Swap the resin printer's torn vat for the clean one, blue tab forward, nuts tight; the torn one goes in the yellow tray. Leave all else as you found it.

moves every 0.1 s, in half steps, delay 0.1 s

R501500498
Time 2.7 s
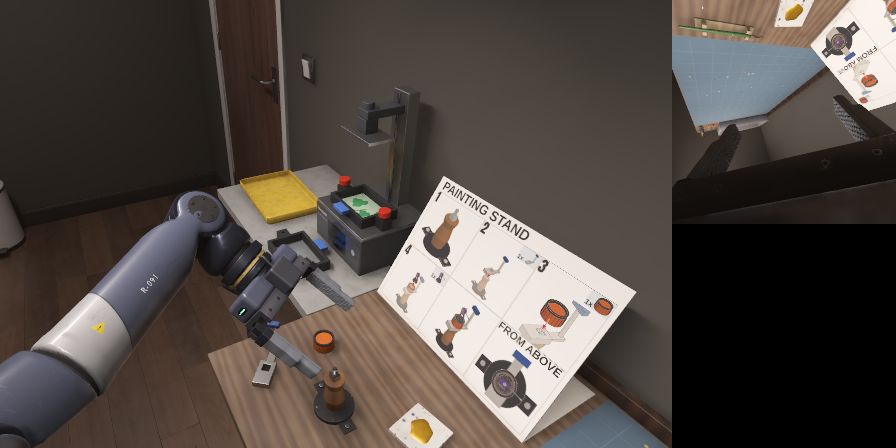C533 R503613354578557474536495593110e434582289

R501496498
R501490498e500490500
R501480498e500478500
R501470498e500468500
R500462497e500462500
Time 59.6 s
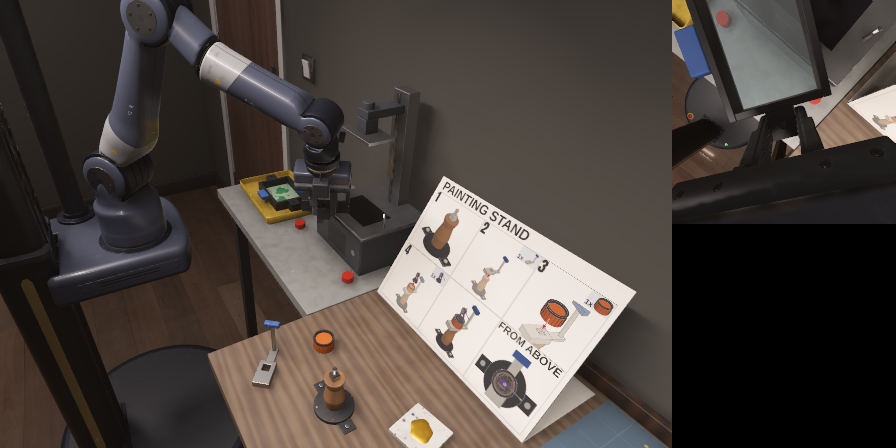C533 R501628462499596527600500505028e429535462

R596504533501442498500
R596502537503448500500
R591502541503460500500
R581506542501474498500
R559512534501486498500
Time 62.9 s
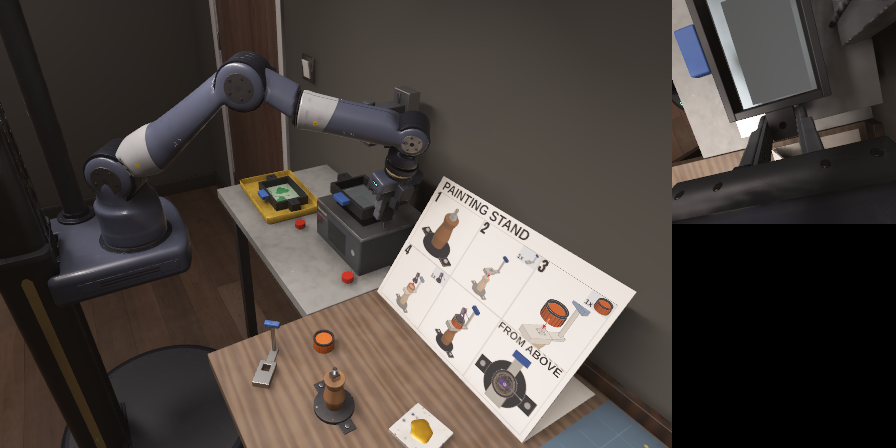C533 R530638476485596525586500552028e458561467

R501500498498502499500
R504500498
R496498502498500499500
R489496502501498498500
R494494501
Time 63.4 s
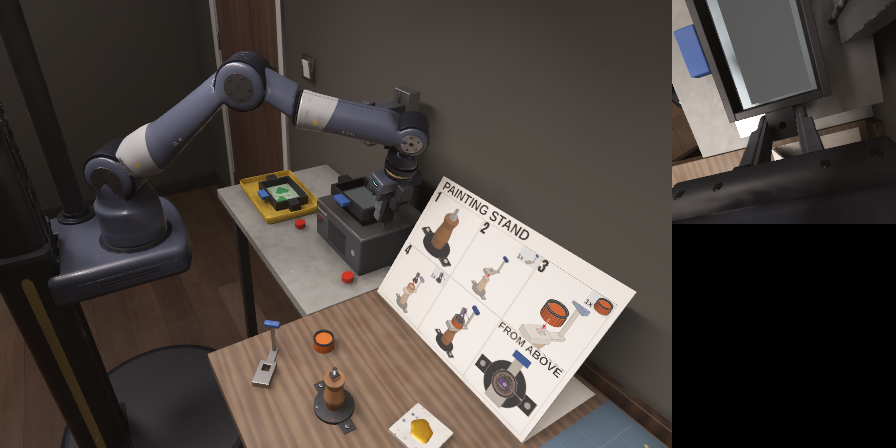C533 R530639476486596523586500551028e457560467

R504496498502502501500
hold
R496496499502500501500
hold
hold
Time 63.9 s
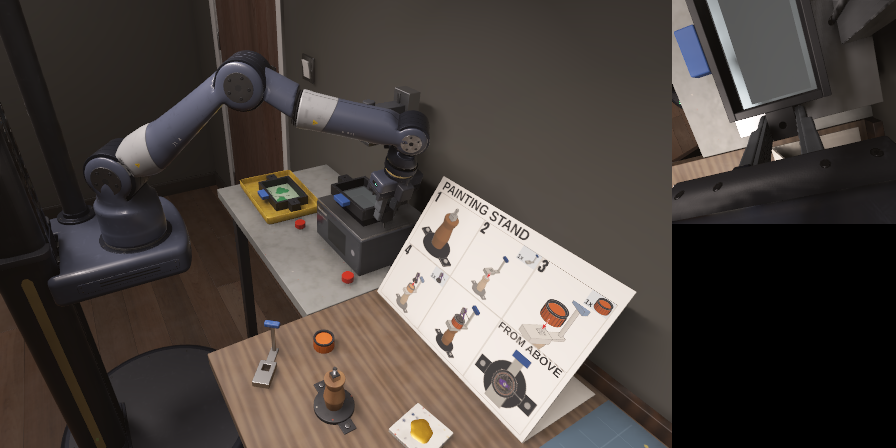C533 R531638476486596523586500551028e458561467

hold
R497510500
R497520500
R497522500
R497516500
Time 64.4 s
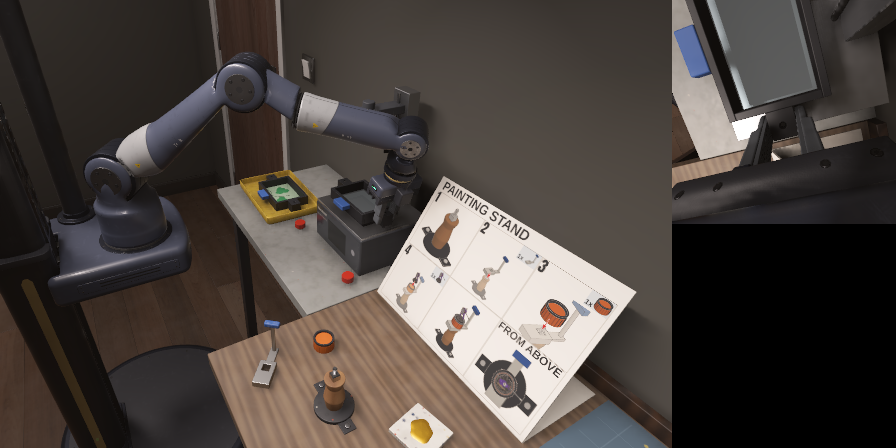C533 R531642476486596524586500551028e459562467

R497512500
R497506500
R496502499
hold
hold
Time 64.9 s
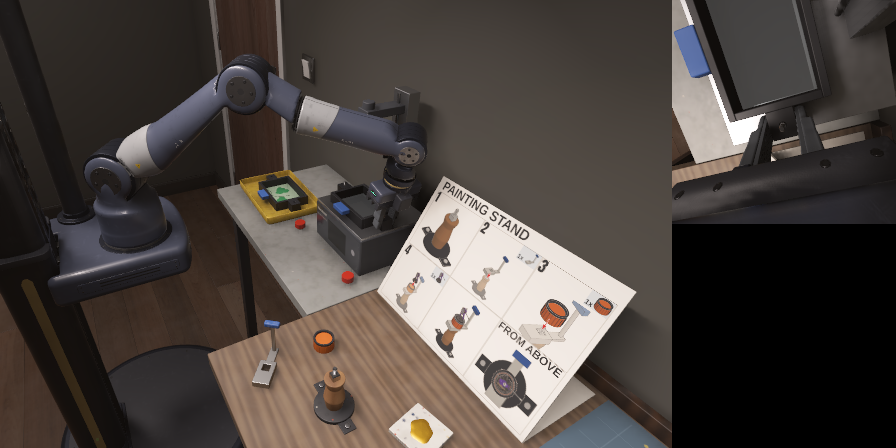C533 R530644476486596524586500551028e459563467

R498496499502500501500
hold
hold
hold
R497498500500500500530
hold
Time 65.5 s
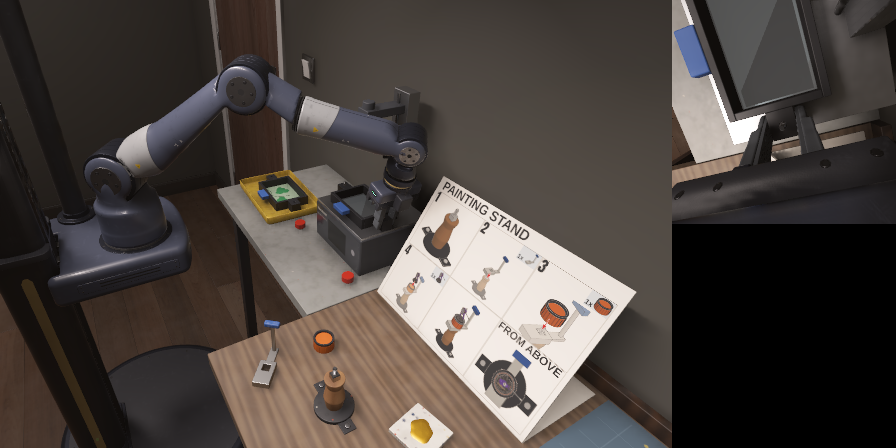C533 R531644476486596524586500551031e459563467

R497500500500500500500
hold
R497500500
hold
R497498500
R497490500
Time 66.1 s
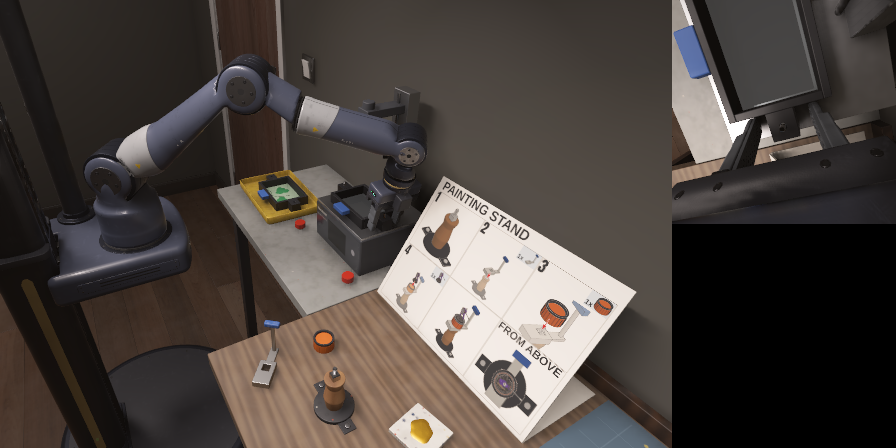C533 R530645476486596524586500551058e459563467

R497478500
R498466496
R494460491
R478456480
R461456468498500499500
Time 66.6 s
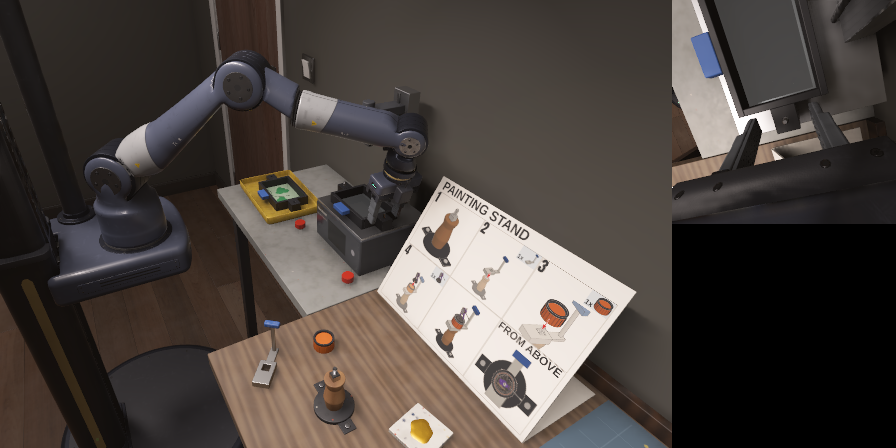C533 R529638475486596524586500551058e456558466

R453468460492508497500
R453488460486518495500
R462496464481528489500
R475498470476534486500
R481498472474536482500
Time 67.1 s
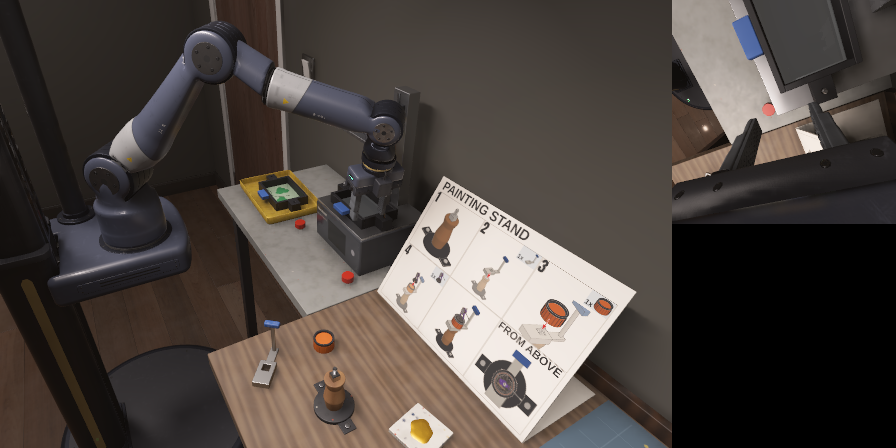C533 R519633465495599514593499536058e442544466

R482498473476536478500
R479496474478536475500
R481496475481534475500
R481498475483534471500
R479500474487532469500
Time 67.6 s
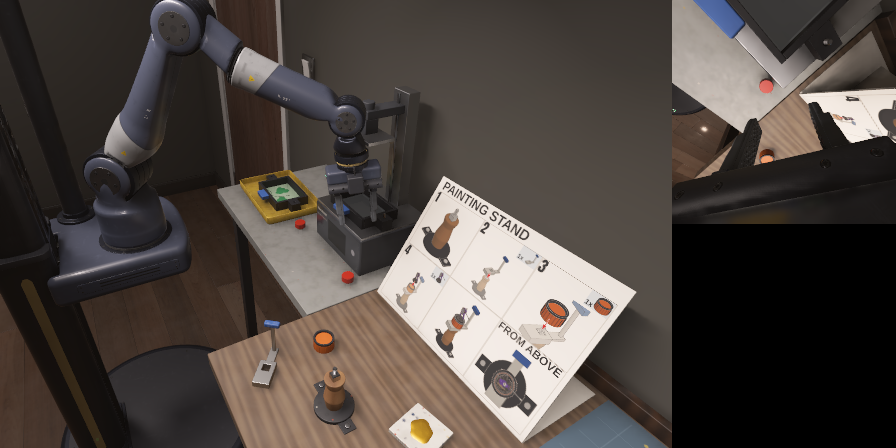C533 R514633457517598491598483504058e429534469

R477506474492532465500
R476514478496532463500
R474520482503532461500
R474522485510530461500
R476526486520528460500
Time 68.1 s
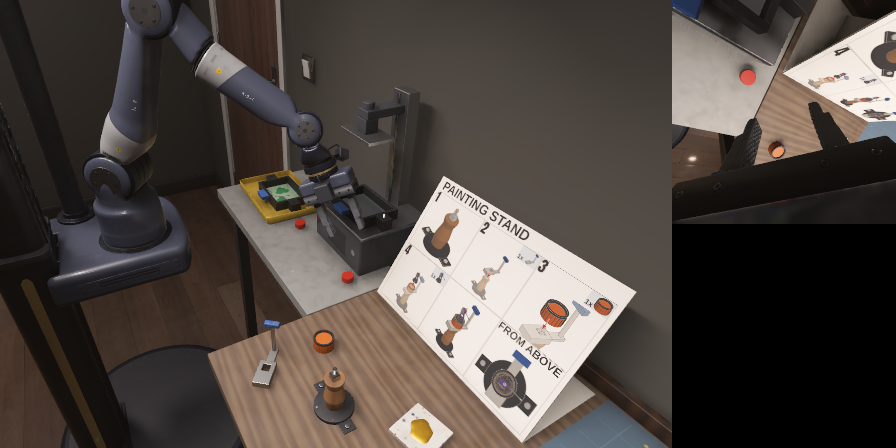C533 R507636451544587479584451476058e419529469

R481526489528524463500
R490532498534522468500
R500534507539518471500
R508536510542514475500
R506536512545512480500
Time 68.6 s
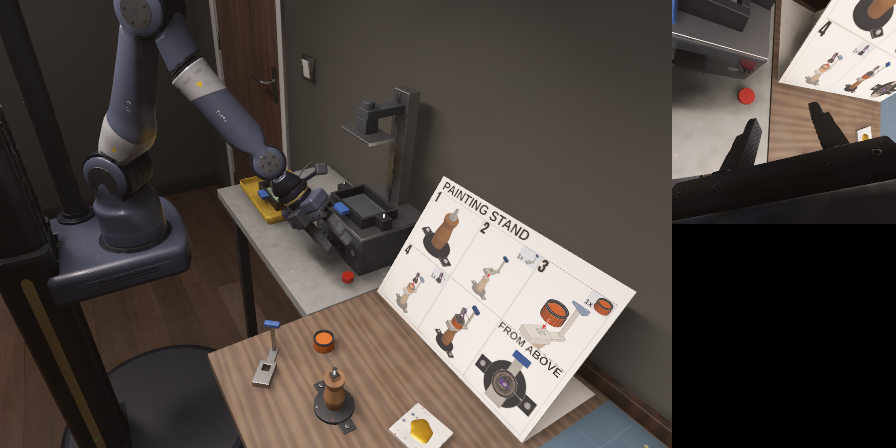C533 R505645450566574491558441444058e423531464

R505534513549512485500
R505532513550510488500
R505530513550508491500
R504528512552508492500
R502526511551508494500
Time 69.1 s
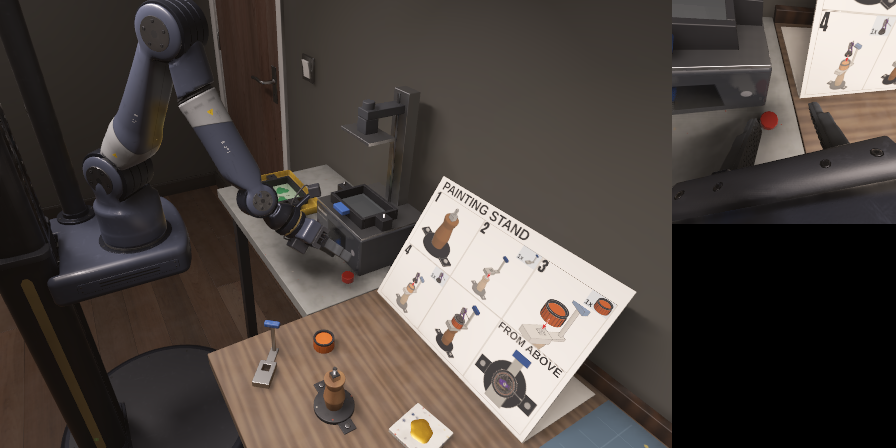C533 R507654454575564516545467417058e434540453

R503526509548506497500
R504532508540504499500
R504538508533502498500
R501528506520500499500
hold
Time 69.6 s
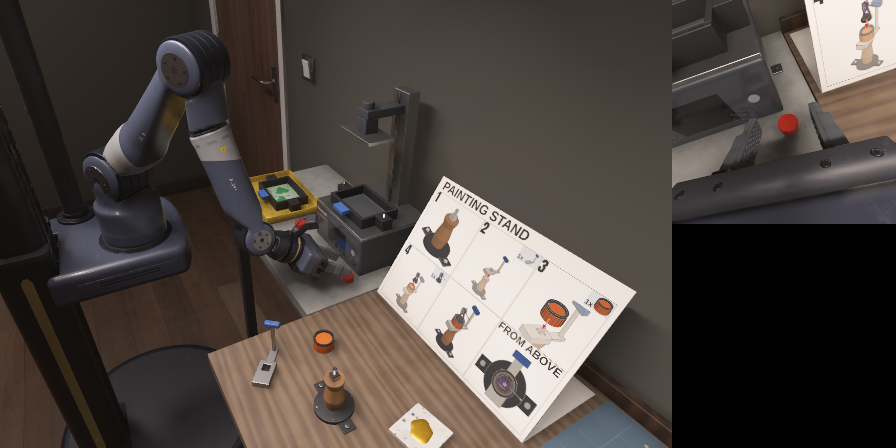C533 R508663456578552535541499409058e444552444

hold
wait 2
R500500500
R503500500
hold
hold
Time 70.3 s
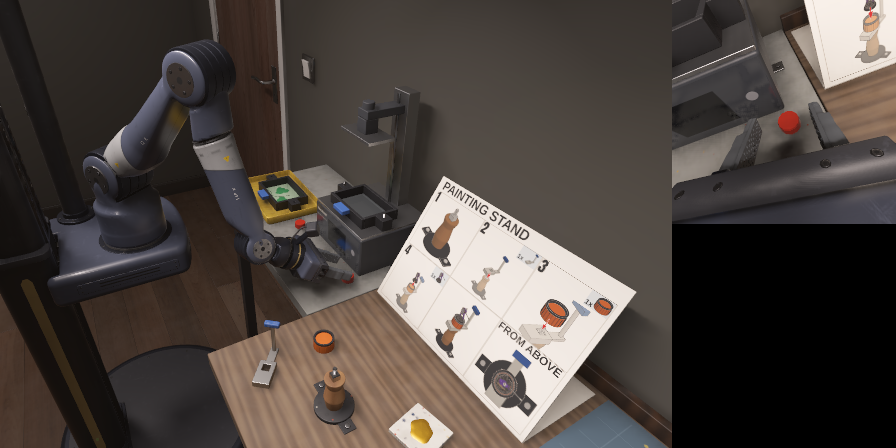C533 R509663456578552536541500409058e444552444

R499500502
hold
R500502500500500500486
R503508502
R508514503
R511522505
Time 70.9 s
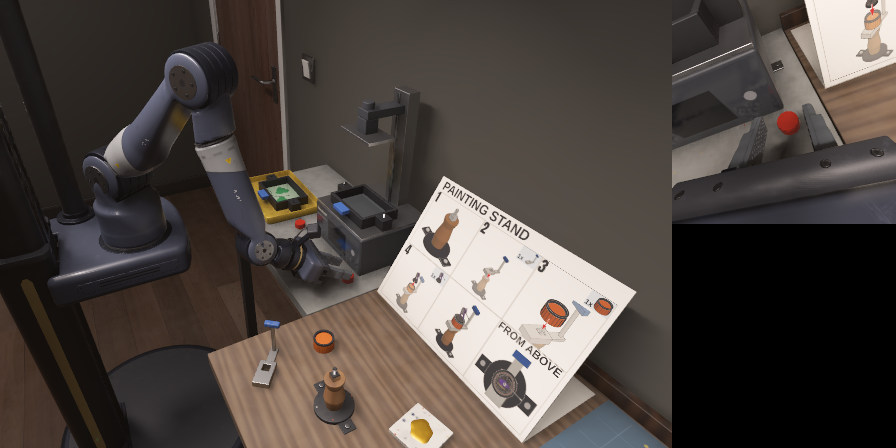C533 R510665456578552536541500409044e446554444

R513528506
R511528508
R508520506
R503510502498502499500
hold
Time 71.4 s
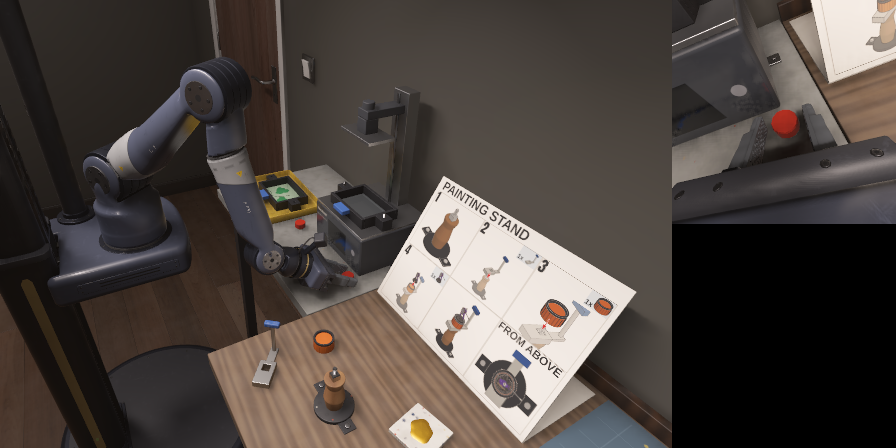C533 R513671458578552535541500409044e451559444

R497498500500500500500
hold
hold
R500500500500500500481
hold
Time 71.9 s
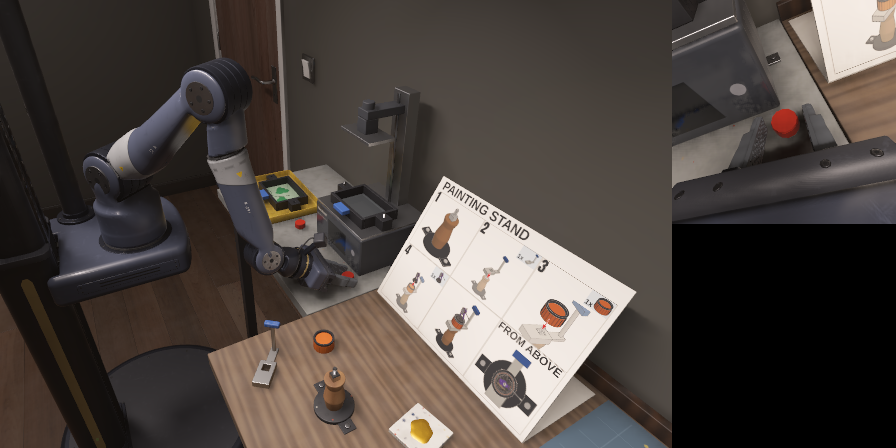C533 R513671458578552535541500409040e451559444

hold
R498498499
hold
hold
R500498500500500500494
hold
R499500502
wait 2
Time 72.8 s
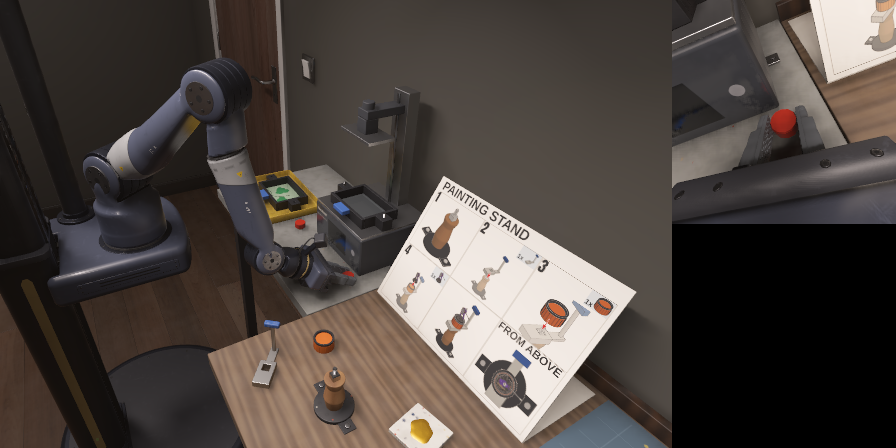C533 R513671458578552535541500409029e451559444

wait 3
R497482500500496500500
R497462500500490500500
R490434500500484500500
R483412500501480498500
R478398500501478498500
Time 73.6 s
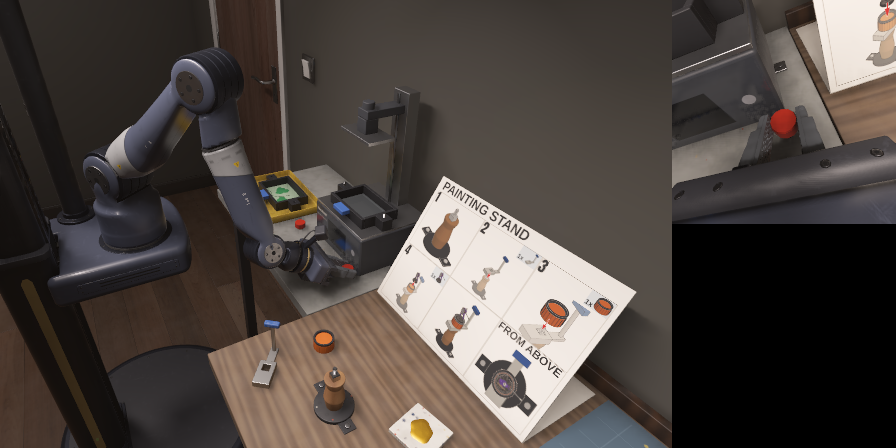C533 R511661458575551542549500413029e442549444

R478400500500476500500
R493404510500476500500
R512416521502476501500
R540434537502476501500
R561448549500476500500
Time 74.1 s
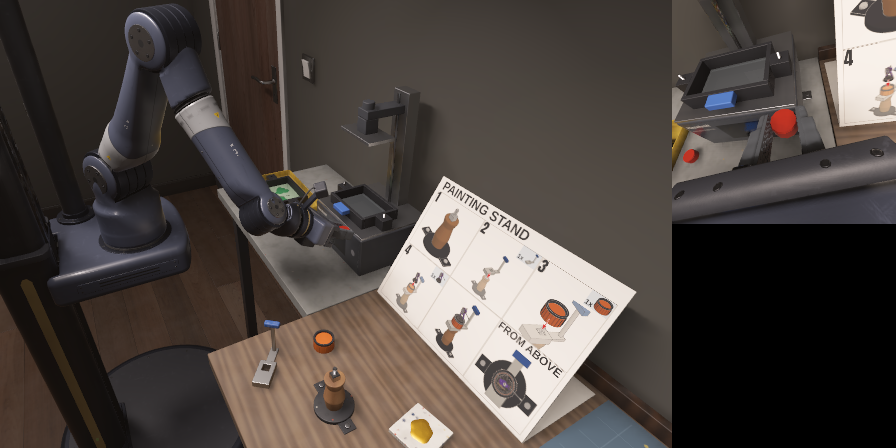C533 R511636461564551557566500425029e430538450

R573472556500478500500
R577490554500480500500
R572500547500486500500
R557500537501492498500
R531500522
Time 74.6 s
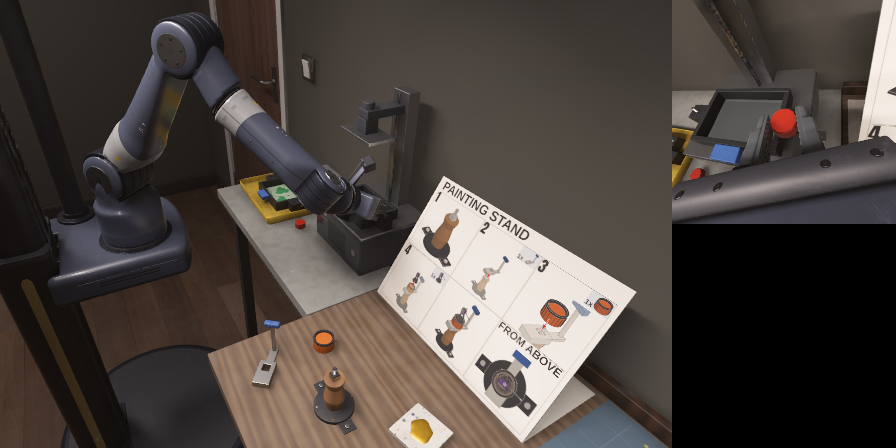C533 R530631475553552567579501438029e441545454

hold
hold
R498498499
R500500500
R498512499
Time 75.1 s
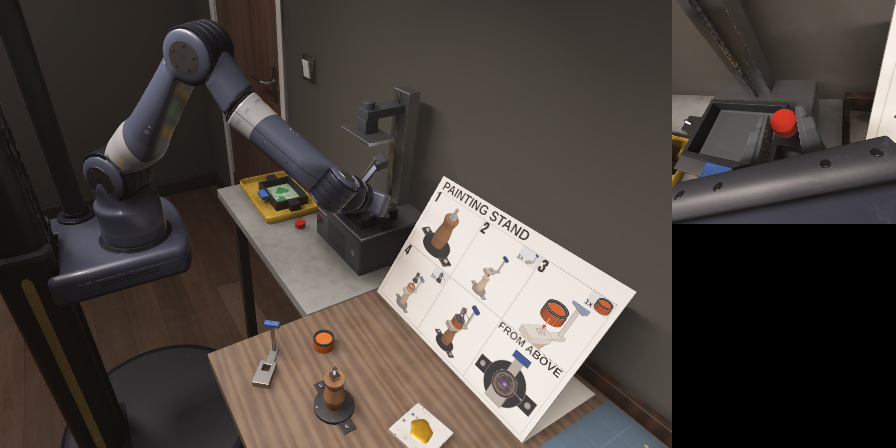C533 R533631476553551568579500439029e442546455

R498522499
R498520499
R497512500
R497508500
hold
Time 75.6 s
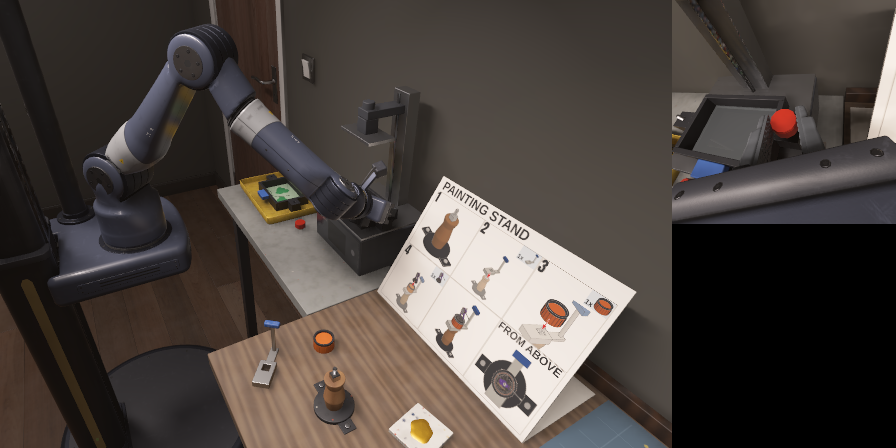C533 R533635476552551568579501439029e444548454

hold
R487498491498500499510
R475498483
R482498477499500502500
R506500487
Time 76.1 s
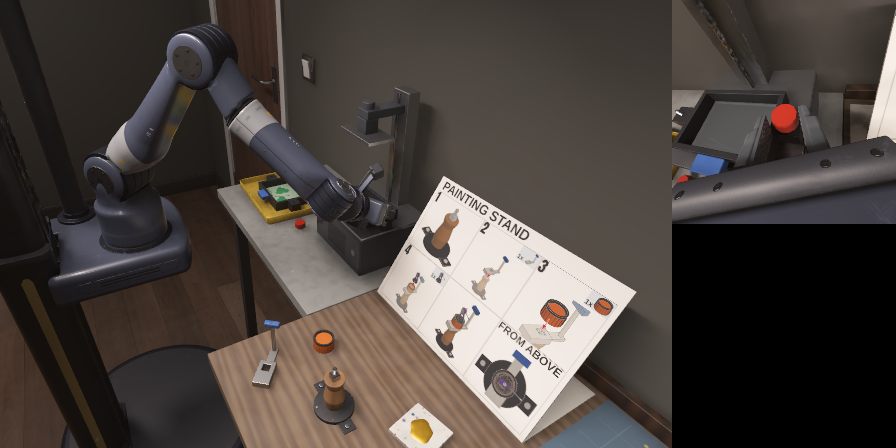C533 R530636474553551568579500439039e442547453

R524504512
R532500534500500500491
R534500543
R535498541
R518500527
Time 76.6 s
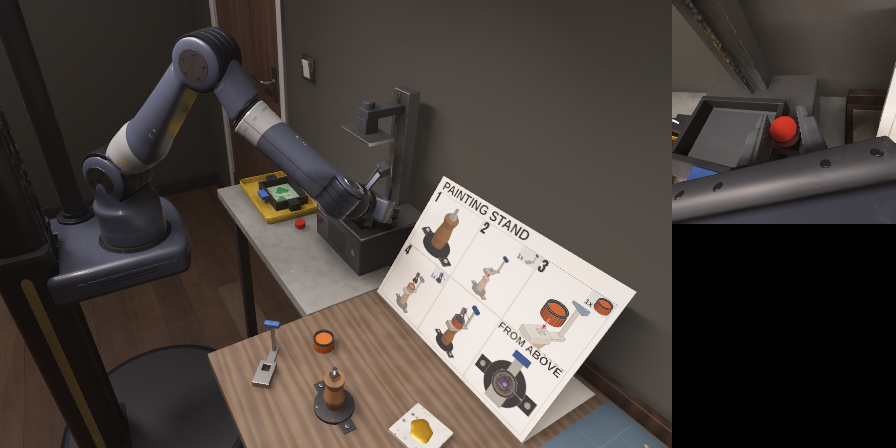C533 R536636480552552568579500439031e446550456

R498500513
R476500488
R466498469
R458500456
R460498460
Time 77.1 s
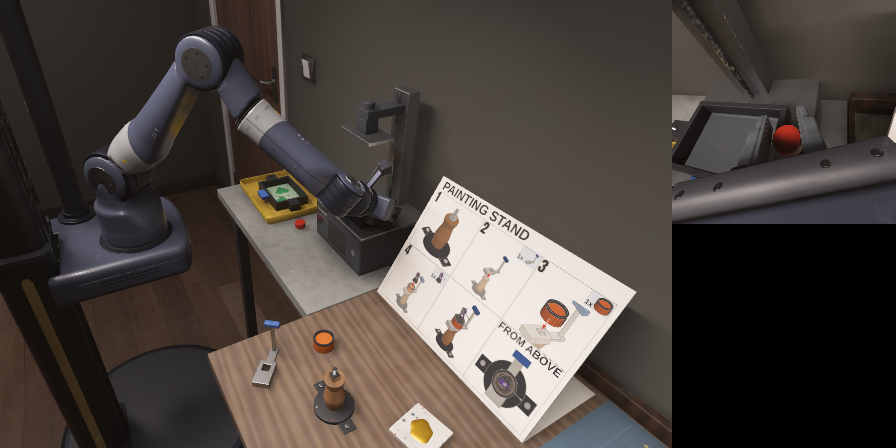C533 R534636478553552567579500438031e444548454

R478498468
R500498486
R519500511
R533500533
R540500540
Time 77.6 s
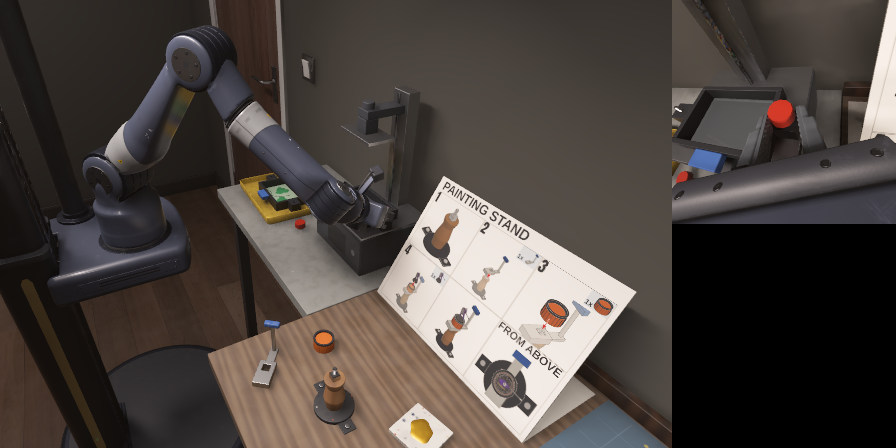C533 R532636476552552568580500439031e445549454

R539500539
R519498528
R498498513
R475500490
R467498467
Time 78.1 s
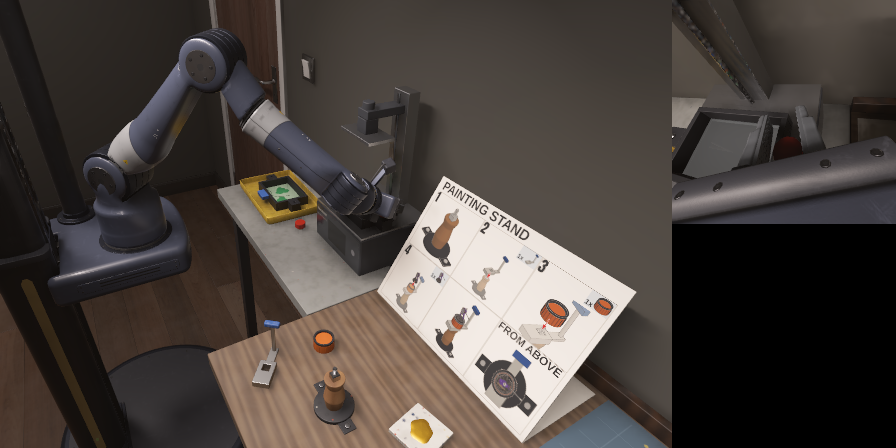C533 R537636483552552567579500439031e446549457

R458500456
R460498460
R479498471
R500498486
R520500509
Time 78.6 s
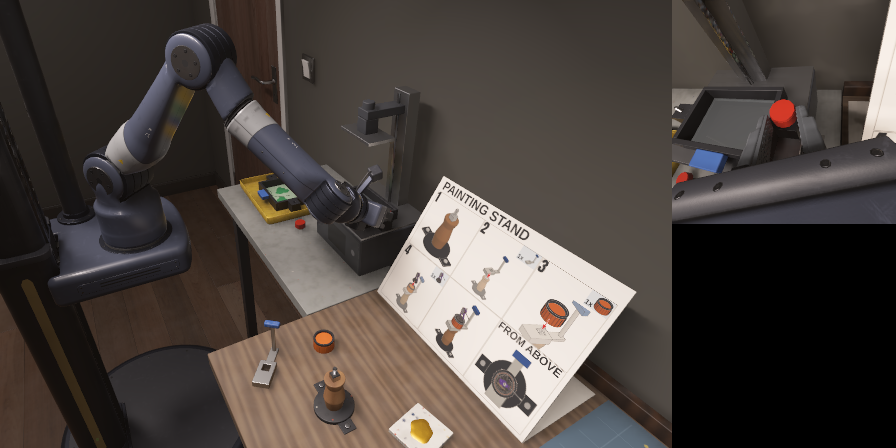C533 R530636473553552567579500439030e443548452

R533498530
R540498540
R537498541
R521498529
R498498513
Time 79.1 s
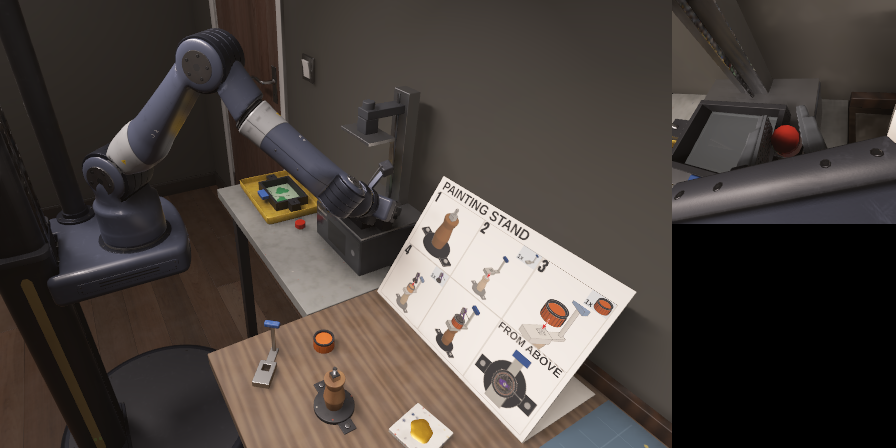C533 R538636482552552568579500439030e447550457

R475498490
R466498469
R456498458
R461498458
R479498471
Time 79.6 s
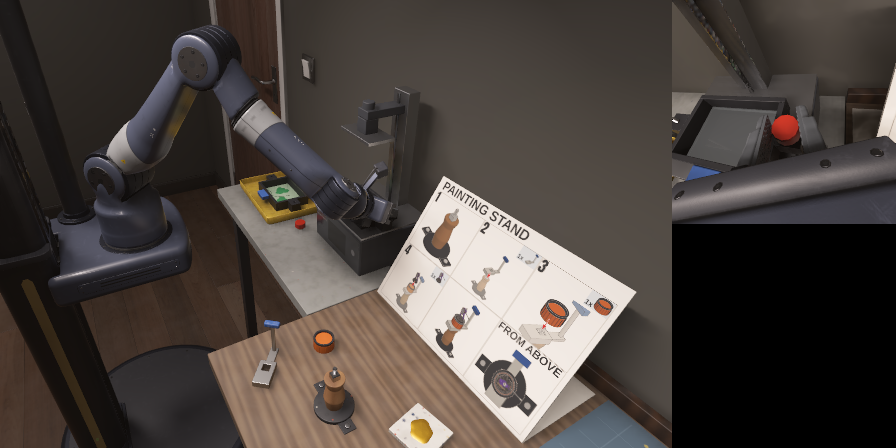C533 R532637476553552567579500438031e443547453

R500498486
R520498509
R533498530
R539500539
R537500541
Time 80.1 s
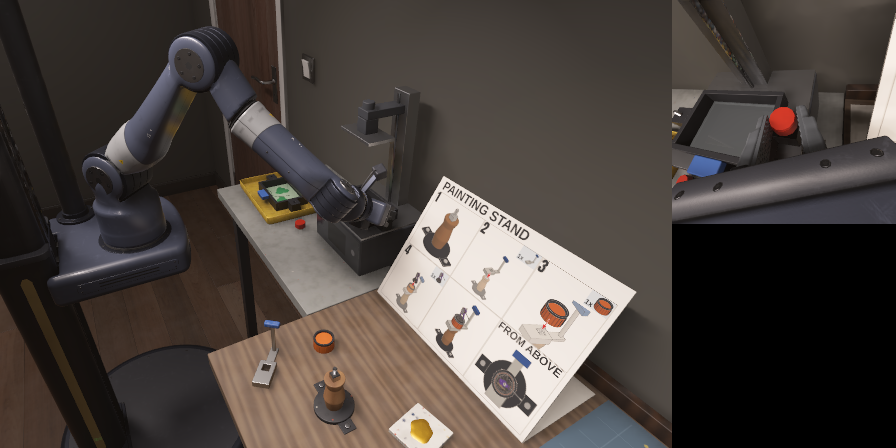C533 R534636478551552568580500440031e446549455

R519500528
R498498513
R475498490
R467496470
R458498459
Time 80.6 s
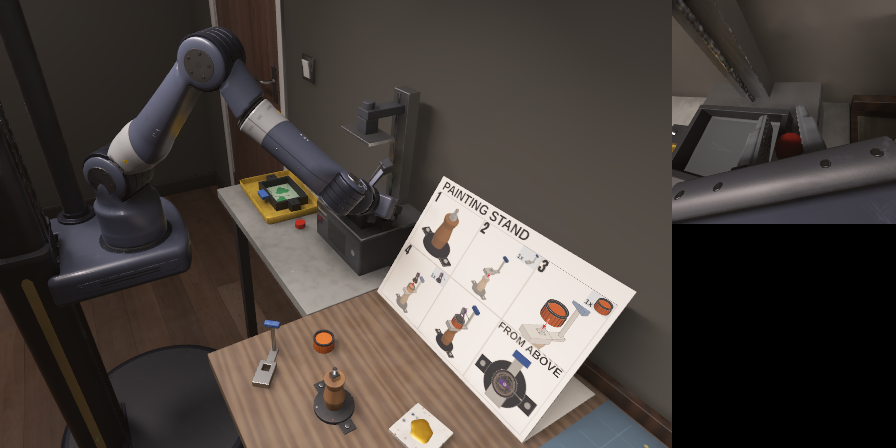C533 R536636480553552567579500438031e445548456

R461498461
R481498472
R502498487
R520500509
R531500529
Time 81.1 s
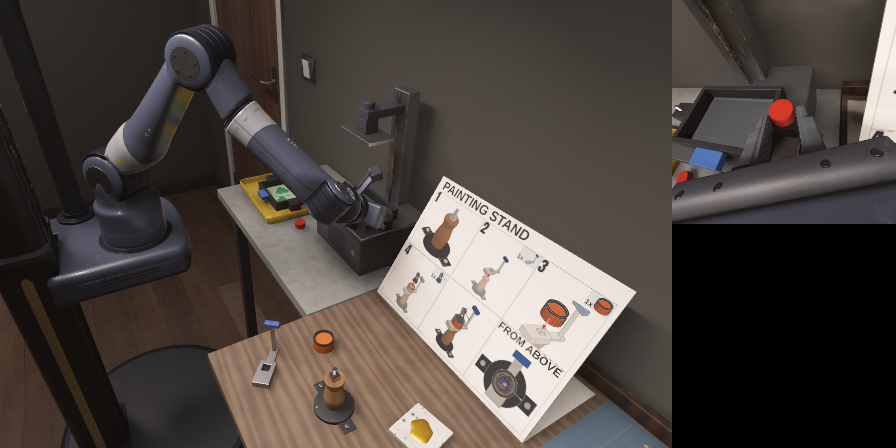C533 R531636474552552568579500439031e444548453

R539500539
R536500540
R519500528
R498500513
R477498491
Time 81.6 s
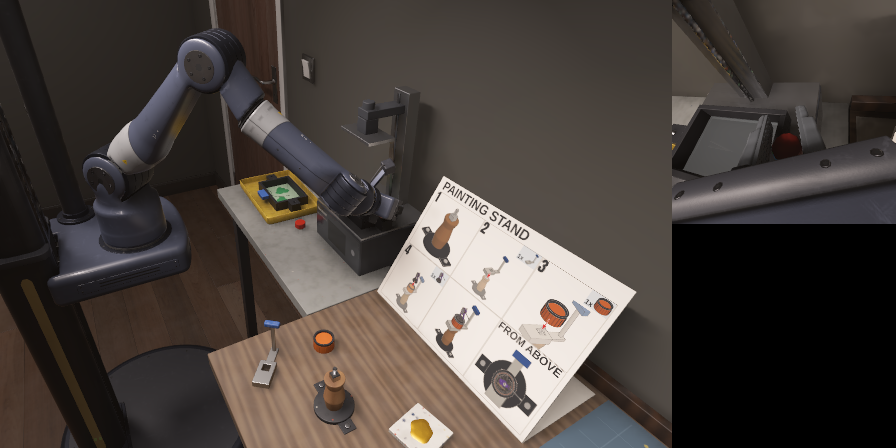C533 R537637482552552568579500439030e446549457

R467496470
R460500460
R461498461
R479500471
R498498482
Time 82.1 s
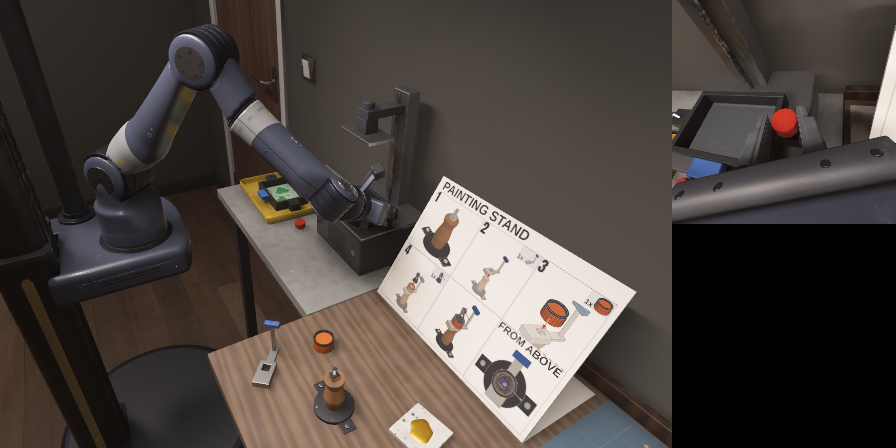C533 R531637474553552567579500438030e443547453

R519498508
R531500529
R540504540
R539500539
R522498532
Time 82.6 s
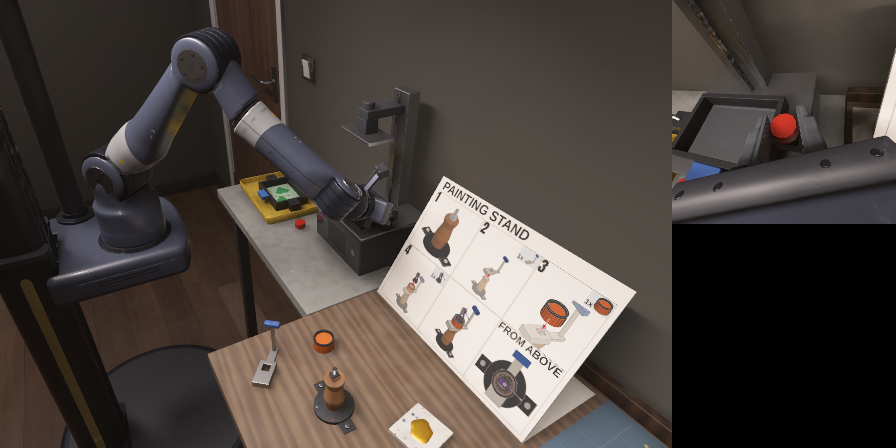C533 R535636479551552568580501439031e446550456

R502500518
R476500488
R465498463
R466502464
hold
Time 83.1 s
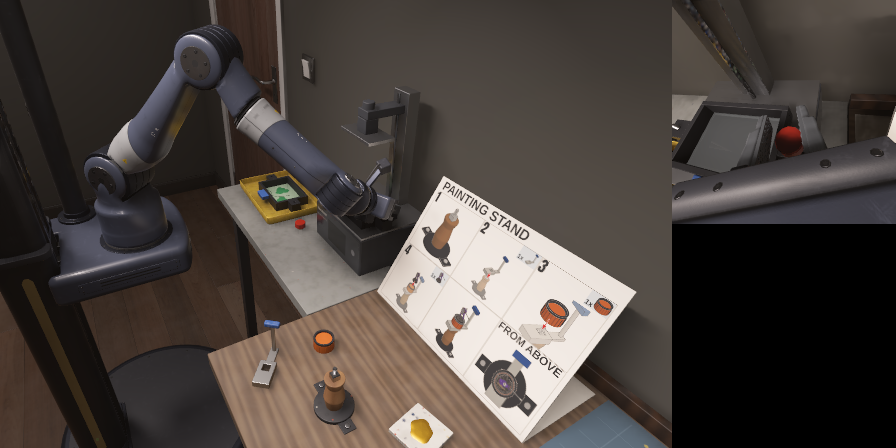C533 R534636478552552567579500439031e444548455

R488500499
hold
R492500501502500501489
R494500498
R497500498500502500500
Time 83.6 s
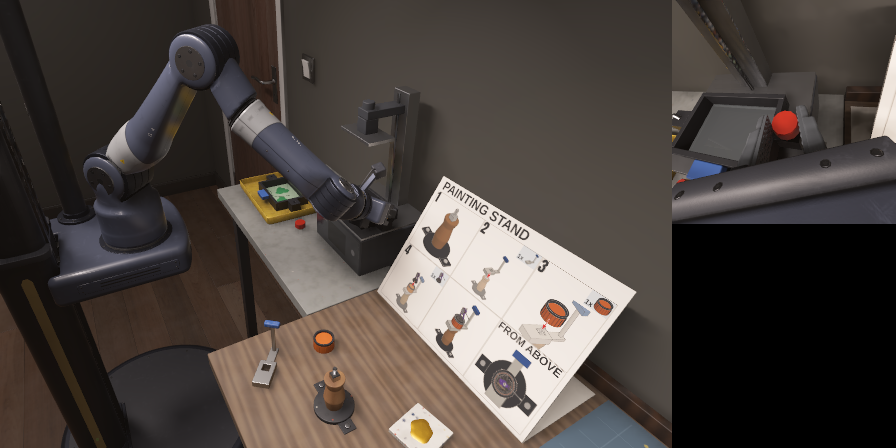C533 R533636477553551567579499438029e444548454

R498500496500516500500
R501500496500530500500
R501500496499538502500
R502498497499542502500
R502498497500542500500
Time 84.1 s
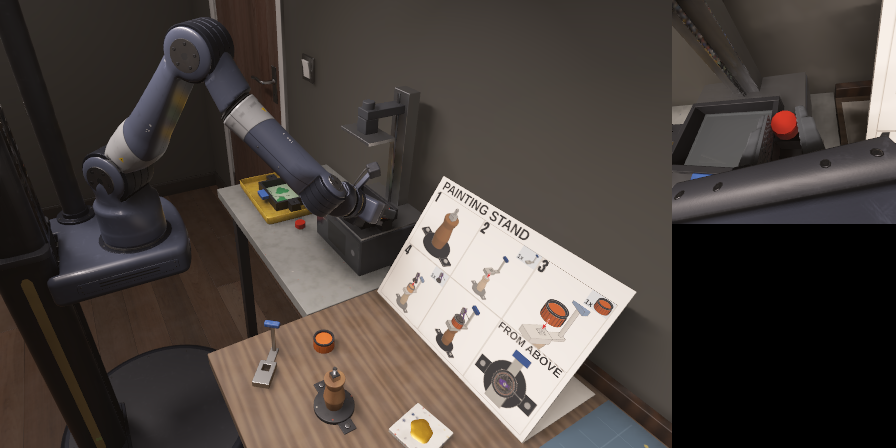C533 R533636476566552554564500423029e440543459

R502498497500540500500
R502498497500540500500
R502496497500538500500
R502496494501538498500
R500496493501538498500
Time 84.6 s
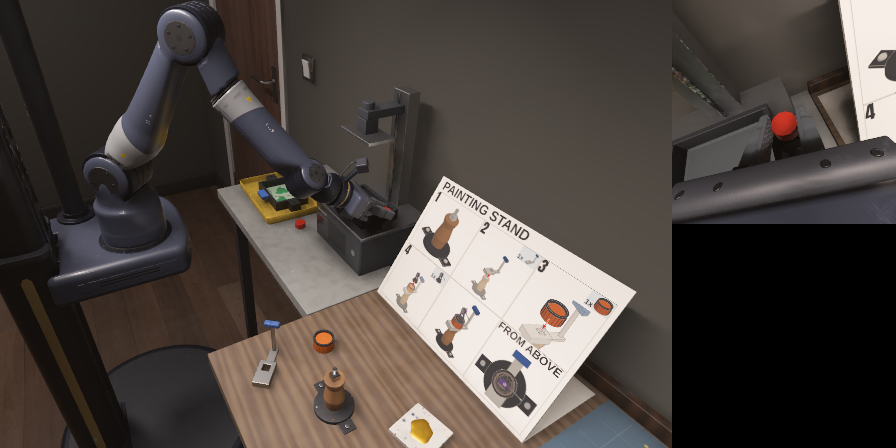C533 R534637475581552527532500405028e436539466

R499496494500526500500
hold
hold
R500496497500504500500
hold
